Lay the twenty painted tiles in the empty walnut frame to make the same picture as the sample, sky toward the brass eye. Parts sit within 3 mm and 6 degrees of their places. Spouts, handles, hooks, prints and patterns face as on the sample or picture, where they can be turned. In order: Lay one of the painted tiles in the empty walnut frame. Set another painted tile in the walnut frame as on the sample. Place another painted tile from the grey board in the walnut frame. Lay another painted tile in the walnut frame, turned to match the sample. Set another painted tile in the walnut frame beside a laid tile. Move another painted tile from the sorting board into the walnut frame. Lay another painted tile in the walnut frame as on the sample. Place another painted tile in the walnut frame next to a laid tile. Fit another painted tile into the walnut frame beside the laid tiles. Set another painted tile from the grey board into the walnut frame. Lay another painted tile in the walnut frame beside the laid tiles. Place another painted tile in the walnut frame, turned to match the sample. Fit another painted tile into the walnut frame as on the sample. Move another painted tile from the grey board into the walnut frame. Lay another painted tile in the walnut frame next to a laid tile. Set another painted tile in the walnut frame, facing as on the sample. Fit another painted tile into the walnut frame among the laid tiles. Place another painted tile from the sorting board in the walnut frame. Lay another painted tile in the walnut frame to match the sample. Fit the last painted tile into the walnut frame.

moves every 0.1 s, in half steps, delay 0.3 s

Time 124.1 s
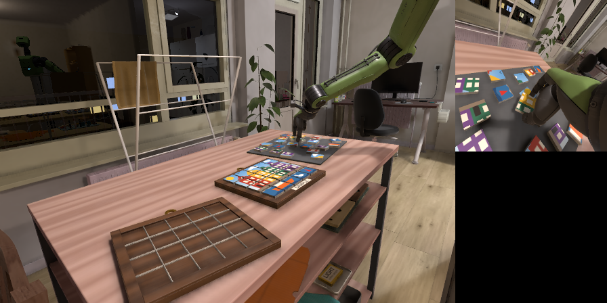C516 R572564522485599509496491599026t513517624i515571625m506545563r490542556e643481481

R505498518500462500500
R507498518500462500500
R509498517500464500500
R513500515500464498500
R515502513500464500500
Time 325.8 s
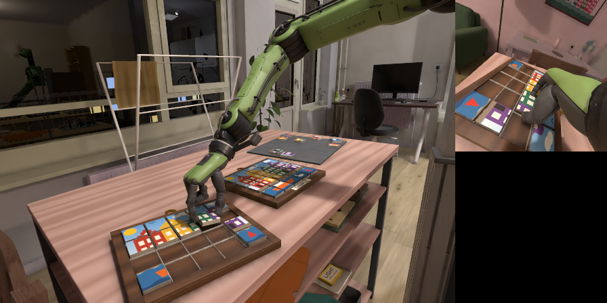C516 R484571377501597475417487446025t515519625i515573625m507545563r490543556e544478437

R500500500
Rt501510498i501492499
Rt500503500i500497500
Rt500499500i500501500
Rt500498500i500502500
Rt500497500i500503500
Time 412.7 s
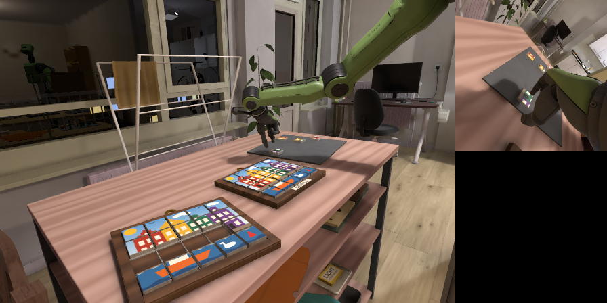C516 R543564506518598494555495583033t515514624i515580625m506543574r490540566e590506465

R498498496
hold
hold
R502500500
hold
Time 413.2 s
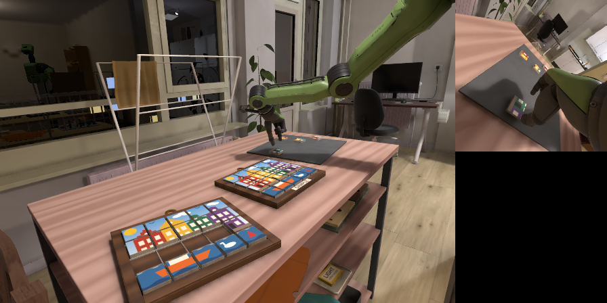C516 R548564509517598493559495581033t515514624i515580625m506543574r490540566e594506467

hold
hold
R500504502
R498510504498500500500
R498522506496500500500
R498532506496500502500
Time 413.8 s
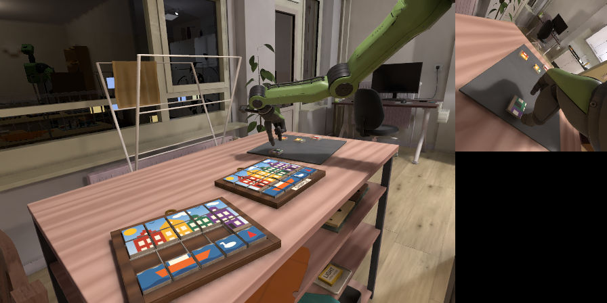C516 R548564509518598493558495581033t515514624i515580625m506543574r490540566e594506467

R500538504
R500536500498500504500
R500526500
R500516500500500502500
R500508500
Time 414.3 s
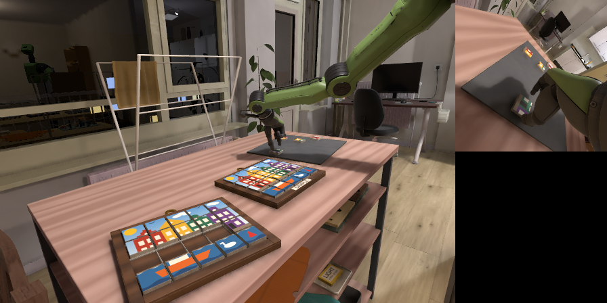C516 R548573510516598490558499581033t515514624i515580625m506543574r490540566e591505466

R500504500500500500500
R500500500
Rt500504500i500496500
Rt500511500i500489500
Rt501505500i501496500r500500499
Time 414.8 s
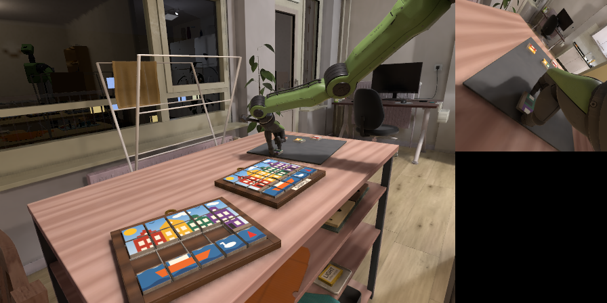C516 R548575511515598490559500581033t515514624i515580625m506543574r490540566e591505465

Rt501508499i501493499m500500497r500500497
Rt501510498i501490498
Rm500500497r500500497
Rt500511498i501488498m500500497r500500497
Rm500500497r500500497
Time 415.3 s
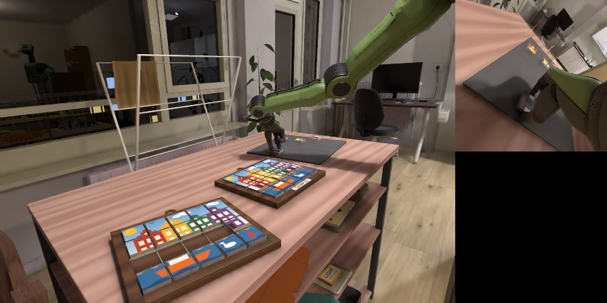C516 R548575510515598490559499581025t515519624i515575625m506543572r490540564e591506465

Rm500500497r500500497
Rm500500497r500501497
R500490500
R500478498502500498500m500500497r500501498
R498462496502498496500
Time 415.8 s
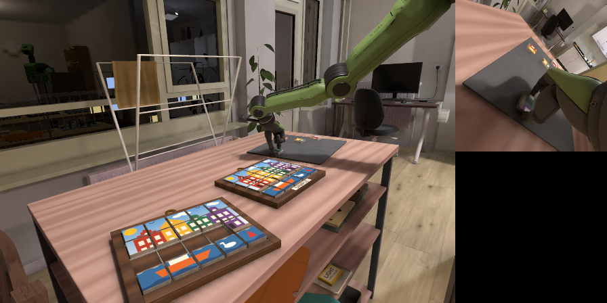C516 R548575510515598490559499581024t515519624i515574625m507543567r490540559e591506465

R493454492500494496500
R483462485496484498500m500501499r500501499
R474478476492474499500
R467488466488468501500
R463490463488464501500
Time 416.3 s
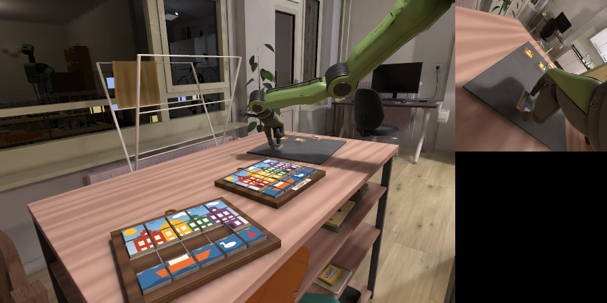C516 R546566509517598491554498584025t515519624i515574625m507544564r490542557e593505467

R463492459488462503500
R463492457488462503500
R465492454488462503500
R465492454490462501500
R466492452490462501500
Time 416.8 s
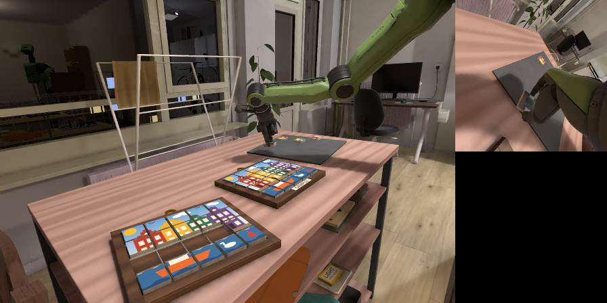C516 R537564499520597487524508597025t515519624i515574625m507544563r490542556e594508464

R466494450490462503500
R468494448492462503500
R470494448492462503500
R468494446492462503500
R468496446492462501500
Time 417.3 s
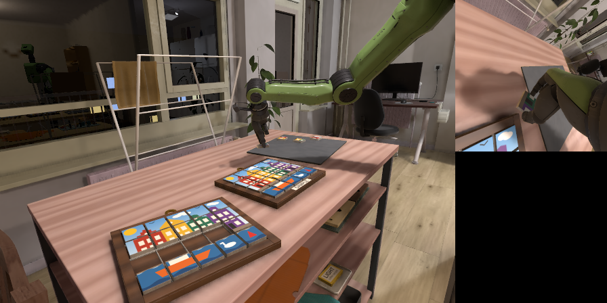C516 R529562488523596486492516598025t515519624i515574625m507544563r490542556e594511460

R470496446492462503500
R470496446494462502500
R472498444494462502500
R470498444494462502500
R472498442496460502500
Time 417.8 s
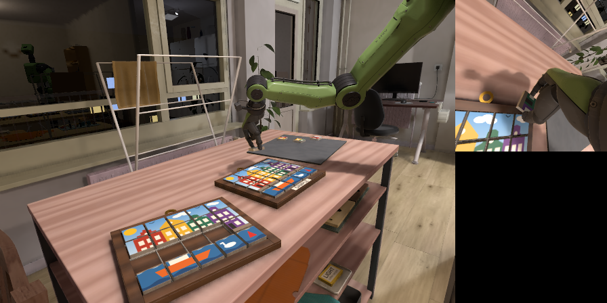C516 R522560474526596489459522588025t515519624i515574625m507544563r490542556e594514454

R472498444496460504500
R472502442496462504500
R472502442496462502500
R472502442498460502500
R471502440498460504500
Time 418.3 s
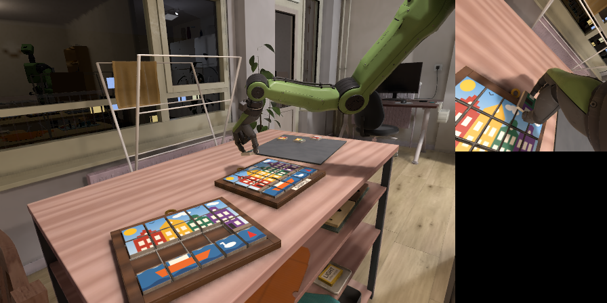C516 R513560458527596495427523564025t515519624i515574625m507544563r490542556e592517447

R471502440498462504500
R473502440500462504500
R473504438500460506500
R475506436500460506500
R475506436502462504500
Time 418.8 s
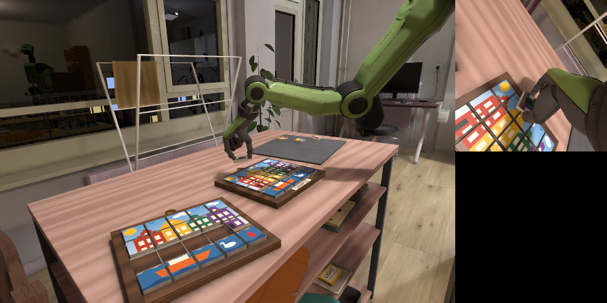C516 R506561443524597504409522534025t515519624i515574625m507544563r490542556e589519437

R475506436502462504500
R475506434502462506500
R477508432502462506500
R479506433504462506500
R483506437504466506500
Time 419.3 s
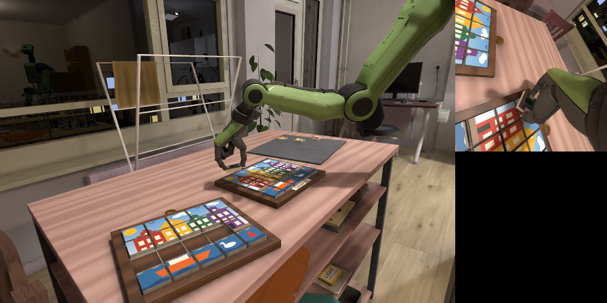C516 R500562429518597513402518503025t515519624i515574625m507544563r490542556e587519427

R488506451502474506500
R494504466502484504500
R497500484500492502500
hold
hold
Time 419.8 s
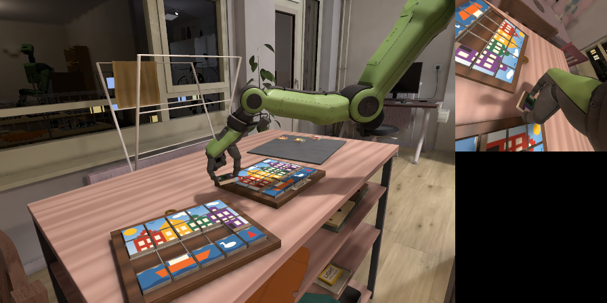C516 R495564414508598521404513475025t515519624i515574625m507544563r490542556e585519419

hold
B500500504
B500500517
R500500498 B500500536
B500500553
R498500496 B500500562
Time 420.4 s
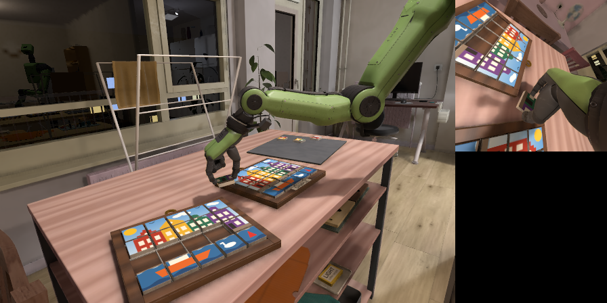C516 R494564412507598521405513473025t515519624i515574625m507544563r490542556e585519417

B500500565
B500500562
B500500553
B500500537
B500500519
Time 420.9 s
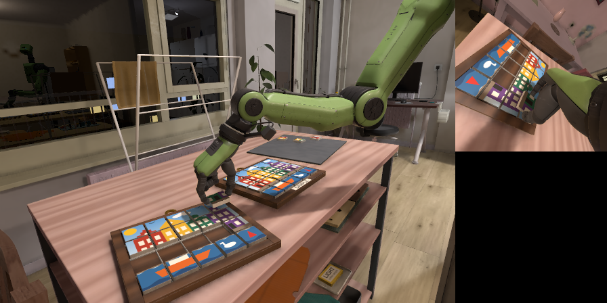C516 R490564378503598522412513454025t515519624i515574625m507544563r490542556e578519402

hold
R502500504
hold
hold
R500498498
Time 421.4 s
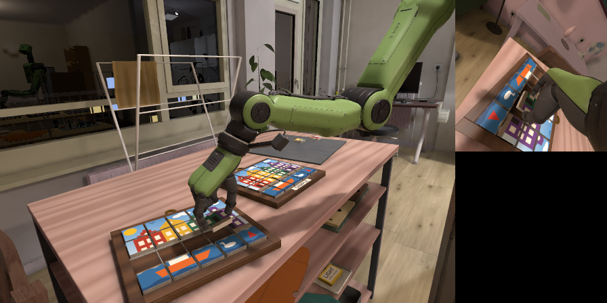C516 R491564363501598522417513446025t515519624i515574625m507544563r490542556e576519396

hold
hold
hold
R500502502500500500500
R498506504
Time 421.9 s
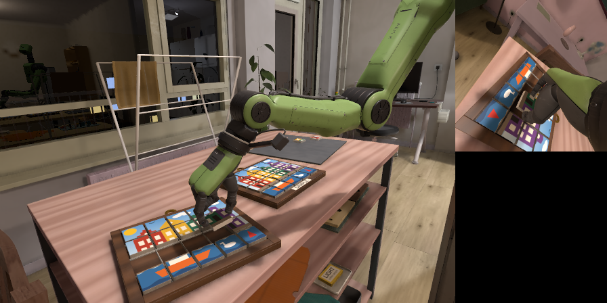C516 R491564364501598522417513446025t515519624i515574625m507544563r490542556e576519396

R498512506500502500500
R498520504
R500526502
R500524502
R500518500
R500512500
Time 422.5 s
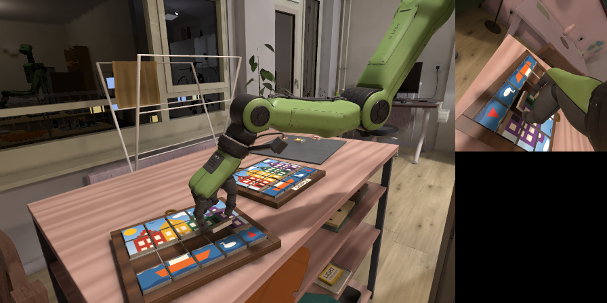C516 R491567365501598522416513447025t515519624i515574625m507544563r490542556e576519397

hold
hold
R500500500
hold
hold
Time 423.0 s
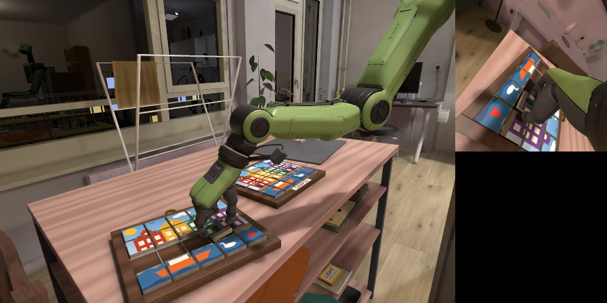C516 R491571365501598522416513447025t515519624i515574625m507544563r490542556e576519397

hold
Rt501506499i501494499
Rt500501500i500499500
Rt500499500i500502500
Rt500497500i500503500
Rt500496500i500503500
Rt500496500i500503500m500500501r500500501
Rt500497500m500499505r500499505
Rm500499507r500499505
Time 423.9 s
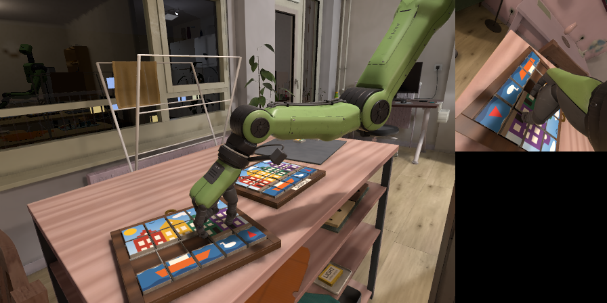C516 R491571365501598522416513447030t515516624i515578625m507544563r490542556e576519397

Ri500501500m500499507r500499506
Rm500500505r500499505
Rm500500503
Rm500501502
Rr500500501
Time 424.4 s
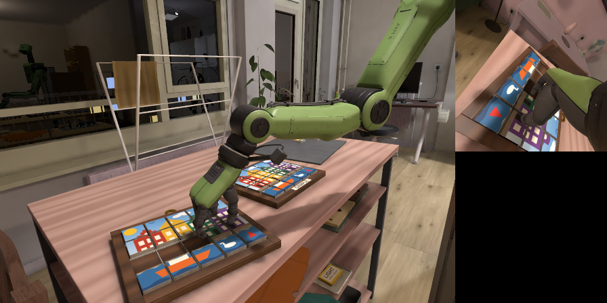C516 R491571365501598522416513447033t515514624i515580625m506543572r490541564e576519397

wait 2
R500494500
R500486500
R496474500
R490466505500502500500
R471468512500506504500
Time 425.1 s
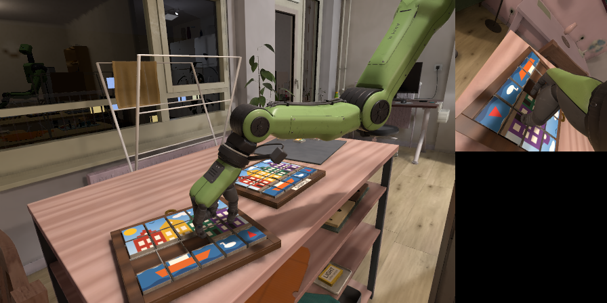C516 R491570365501598522416513447034t515513624i515580625m506544574r490540566e576519397

R450478524501508508500
R431488539499512510500
R419496550499516512500
R422500558497518512500
R432502557497516512500
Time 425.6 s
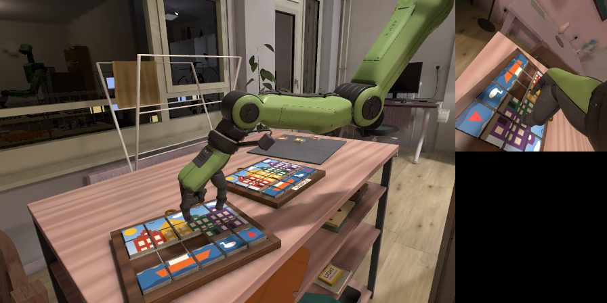C516 R479563371497597522412508453034t515513624i515580625m506544574r490540566e570515399

R453504546499512510500
R472502530498506506500
R489502515
hold
R500500502500500500500
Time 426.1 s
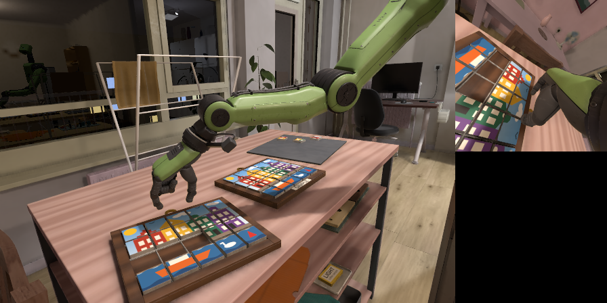C516 R465564382492597521407500463034t515513624i515580625m506544574r490540566e561508403

hold
hold
B500500496
B500500488
B500500478
B500500469
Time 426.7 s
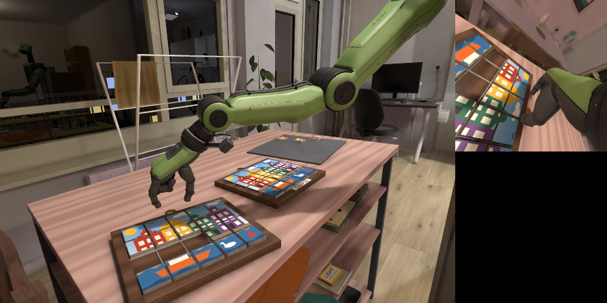C516 R465564384492597521407500464034t515513624i515580625m506544574r490540566e560507403

R500500504 B500500461
B500500453
B500500446
B500500439
R502500500500500500500 B500500433
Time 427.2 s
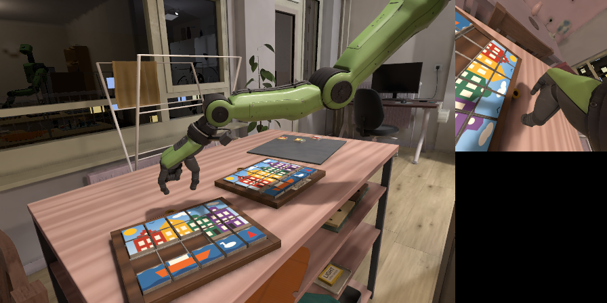C516 R467564406494597522403500475034t515513624i515580625m506544574r490540566e564507414

R502498502 B500500428
B500500424
B500500421
B500500418
B500500416
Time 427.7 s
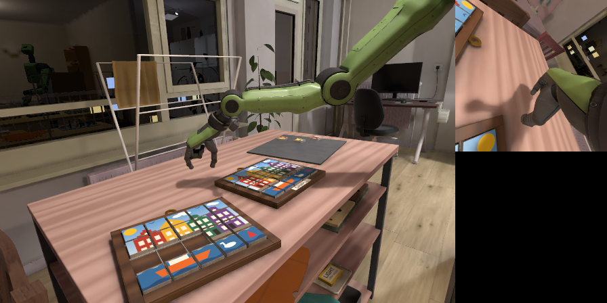C516 R480564451500597523400500500034t515513624i515580625m506544574r490540566e576507435

B500500415
B500500415
B500500417
B500500419
B500500422
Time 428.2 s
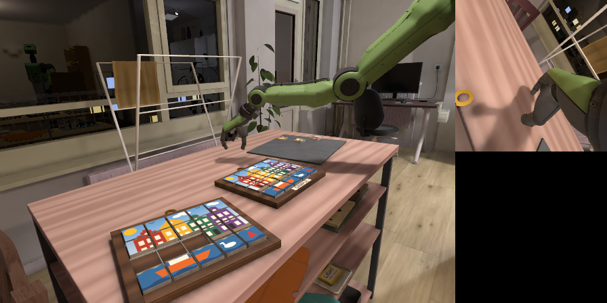C516 R510564500507597522405500530034t515513624i515580625m506544574r490540566e597507456

B500500426
B500500432
R500500500 B500500438
B500500444
B500500451
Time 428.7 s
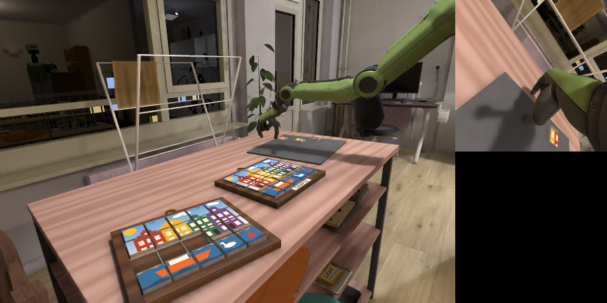C516 R550564535513597519417500556034t515513624i515580625m506544574r490540566e621507468

B500500459
B500500467
R498500498 B500500475
B500500484
R496500498
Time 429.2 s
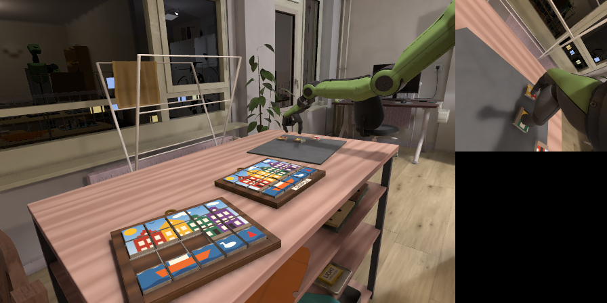C516 R579564550516597517428500569034t515513624i515580625m506544574r490540566e637507472

hold
hold
hold
hold
R500504498500500500500
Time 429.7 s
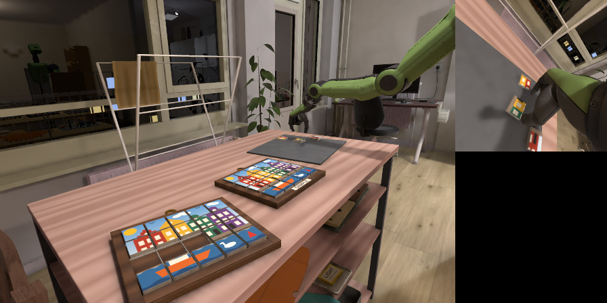C516 R583564552516597516430500571034t515513624i515580625m506544574r490540566e639507472

R500510498
R500524498498502500500
R500532498498502502500
R500538498
R500536498
R500528498
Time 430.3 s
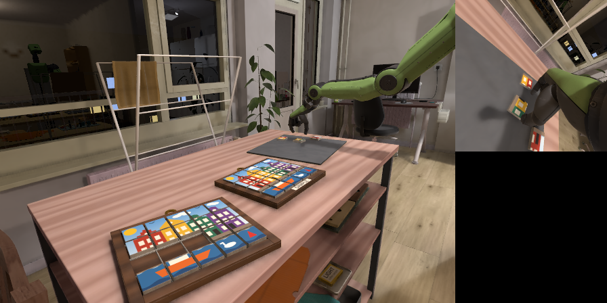C516 R583568552516598515430501571034t515513624i515580625m506544574r490540566e639507473

R500518498
hold
hold
hold
R500500500500500500500t500508500i500492500
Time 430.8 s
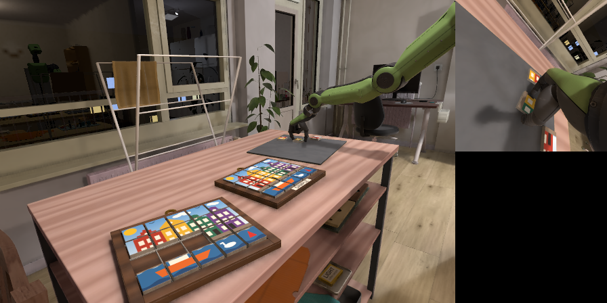C516 R583575552515598515430500571034t515513624i515580625m506544574r490540566e637505474

R500502500t500502500i500498500
Rt501507500i501494500m500500499r500500499
Rt500499500i500495500m500500501r500500501
Rm500500501
Rt500503500i500498500r499500500
Rt501510499i501495499m500500497r500500497
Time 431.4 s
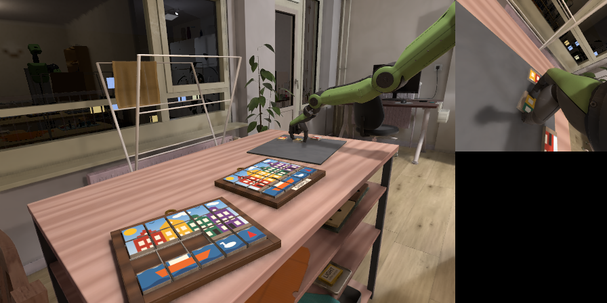C516 R583575552515598515430500571027t515518624i515575625m507544574r490540565e637505474

Rt501514498i501492498
Rt501512498i501491498m500500497r500500497
Rt501512498i501488498m500500497r500500497
Rm500500497r500500497
Rm500500497r500500497
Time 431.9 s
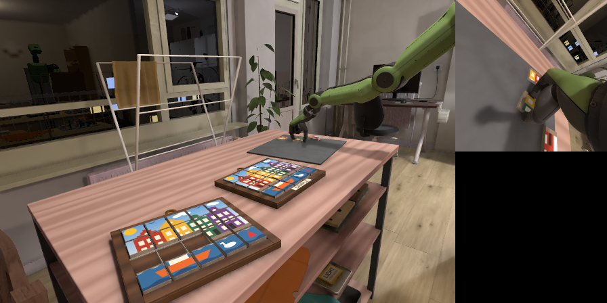C516 R583575552515598515430500571025t515519624i515574625m507544572r490540564e637505474

hold
R498494500m500500497r500501497
R498486500
R498472496500500498500m500500497r500501498
R497456488498498496500
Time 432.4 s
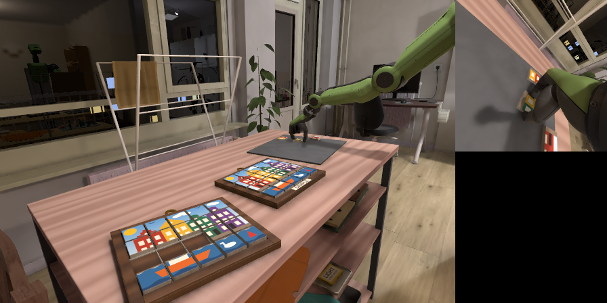C516 R583575552515598515430500571025t515519624i515574625m507544568r490540559e637505474

R494452466495494492500m500501498r500501499
R489464439489490489500
R491480428487488487500
R494490442487490489500
R497498462491494493500
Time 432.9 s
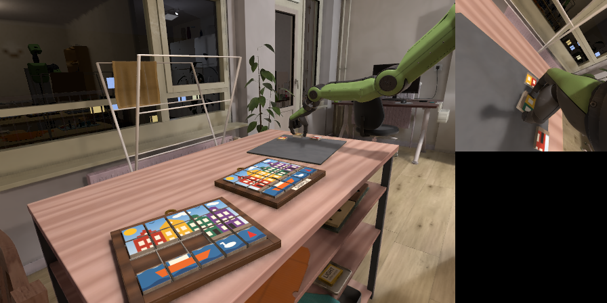C516 R582565544519597512427506568025t515519624i515574625m507545563r490542556e639510469

R499500484
hold
hold
B500500501
B500500507
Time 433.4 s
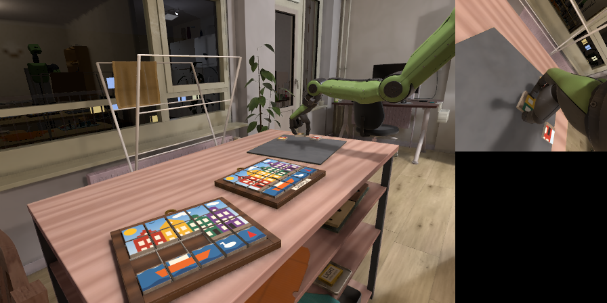C516 R581564536524597507424514564025t515519624i515574625m507545563r490542556e639513466

B500500516
B500500525
B500500533
R498500498 B500500540
B500500548
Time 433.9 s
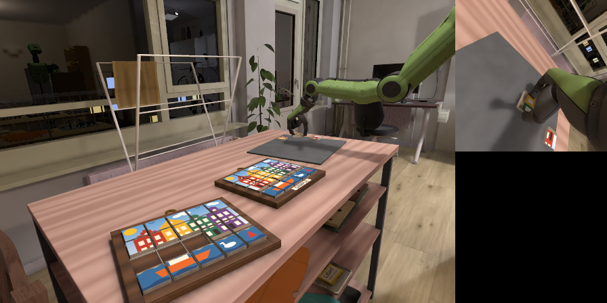C516 R575564533524597508422514561025t515519624i515574625m507545563r490542556e635512465

R498498498 B500500554
R498498500500498500500 B500500560
Rt500512498m500500499r500501499 B500500566
R500500498 B500500571
R500500498500500500500 B500500575
